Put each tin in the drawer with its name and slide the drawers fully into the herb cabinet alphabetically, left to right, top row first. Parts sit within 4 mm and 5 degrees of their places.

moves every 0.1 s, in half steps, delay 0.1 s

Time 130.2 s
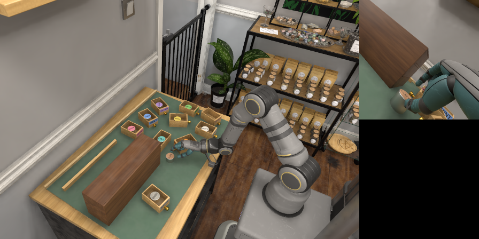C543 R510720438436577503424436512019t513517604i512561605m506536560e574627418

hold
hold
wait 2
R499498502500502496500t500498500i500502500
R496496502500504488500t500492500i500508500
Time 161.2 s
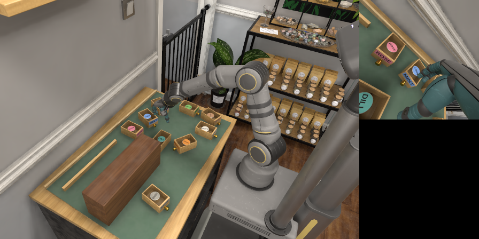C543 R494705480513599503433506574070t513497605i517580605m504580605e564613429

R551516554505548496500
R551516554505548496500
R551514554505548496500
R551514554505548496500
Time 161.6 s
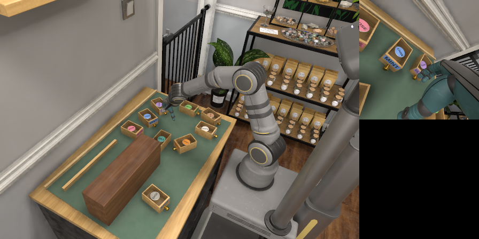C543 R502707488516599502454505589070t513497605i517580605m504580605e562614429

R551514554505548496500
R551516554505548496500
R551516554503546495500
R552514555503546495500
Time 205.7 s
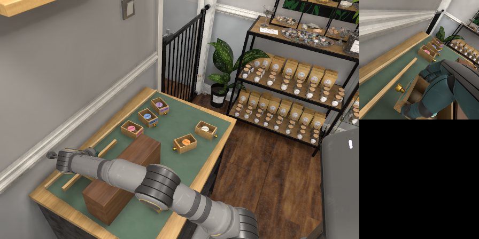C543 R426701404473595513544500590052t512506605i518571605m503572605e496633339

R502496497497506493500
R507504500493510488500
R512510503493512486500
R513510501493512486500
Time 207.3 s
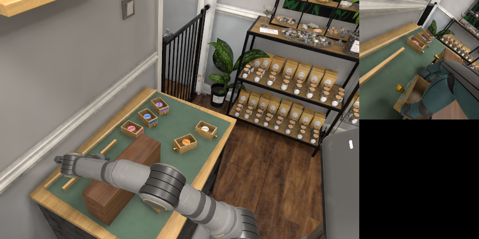C543 R437702398483598511551500586052t513506605i518571605m503572605e499628336

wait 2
Rt501519498i499488499m500494499
Rt500506500i500496500m500498500
Rt500499500i500501500m500501500
Rt500499500i500501500
Rt500499500i500502500m500502500
Rt500498500i500502500m500503500
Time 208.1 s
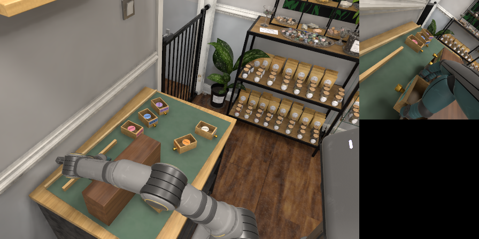C543 R438703398483598510551500586057t513504605i518573605m503574605e499628336

Rt500495500i500506500m500506500
Rm500505500
Rt500498500
hold
R498500503
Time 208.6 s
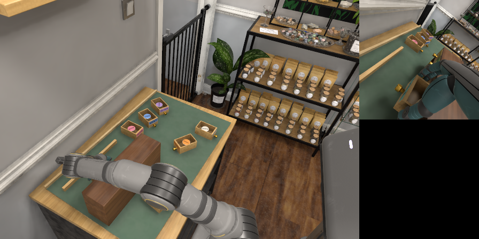C543 R438702398483598510551500586067t513500605i518579605m503579605e499628336

R480500513
R455502521
R433510516
R421518501
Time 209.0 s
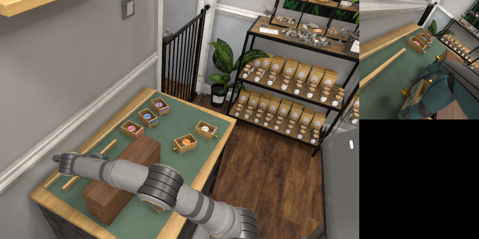C543 R431703401483598510551500586066t513500605i518579605m503579605e495634339

R433522478
R455520466
R486510467
R512504474
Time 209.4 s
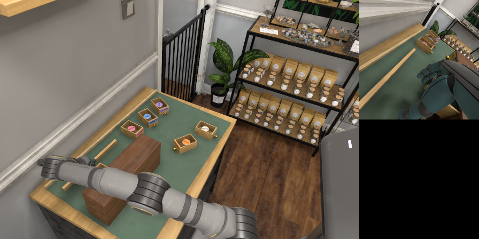C543 R422706396483598510551500586066t513500605i518579605m503579605e490643339

R538498475
R552498472
R551498473
R538498482
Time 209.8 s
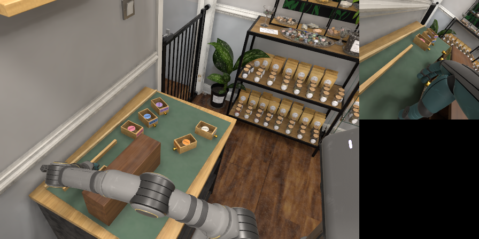C543 R428706392483598510551500586066t513500605i518579605m503579605e493637336

R520500491m500499500
R509500497
R503500499
hold
hold
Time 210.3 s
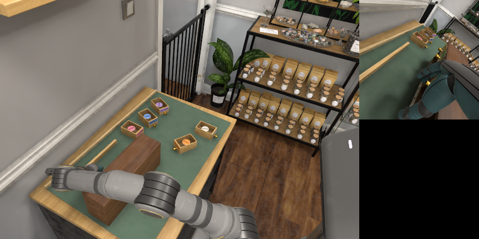C543 R432706390483598510551500586066t513500605i518579605m504579605e496632333

R498496503t500498500i500502500m499502499
R494492506
R491488506
R490486508
R490486508m500500501
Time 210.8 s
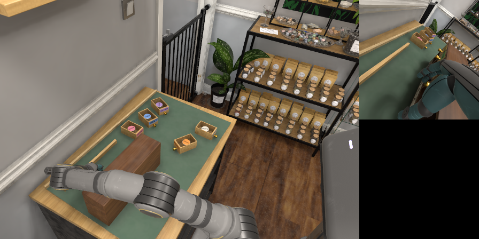C543 R430705391483598510551500586070t513498605i518581605m503581605e495633334

R491486506
R495490504
hold
hold
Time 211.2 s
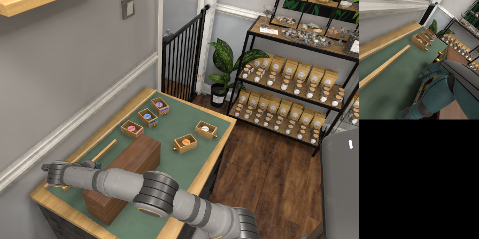C543 R429703391483598510551500586070t513498605i518581605m503581606e495633334

hold
B500498500
B500493500
B500485500
B500477500
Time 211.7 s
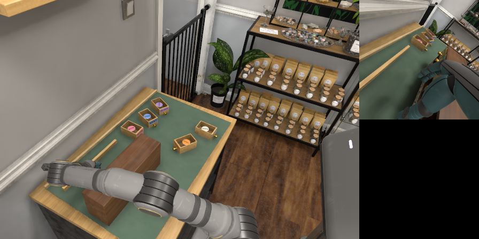C543 R430703393483598511551500586070t512498605i518581605m503580606e496633337

B500469500
B500461500
B500454500
B500448500
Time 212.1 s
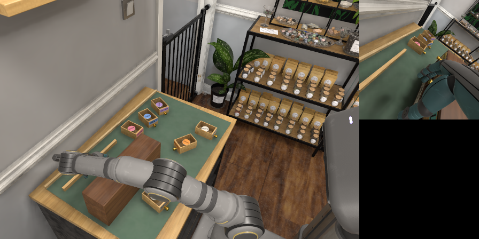C543 R436703405483598510551500586070t512498605i518581605m503580606e503633351

B500442500
B500437500
B500433500
B501430500
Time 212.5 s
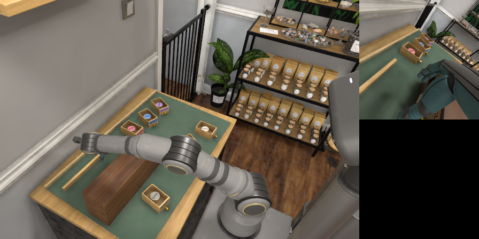C543 R447703427483598510551500586070t512498605i518581605m503580606e515633373

B501427500
B500425500
B500425500
B500425500
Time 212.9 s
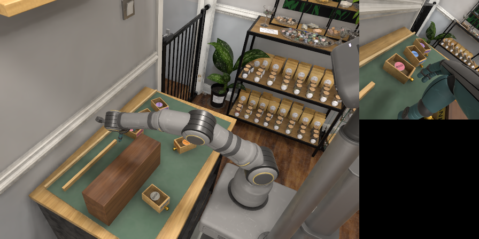C543 R460703454483598510551500586070t512498605i518581605m503580606e528633401

B500426500
B500428500
B500431500
B501435500
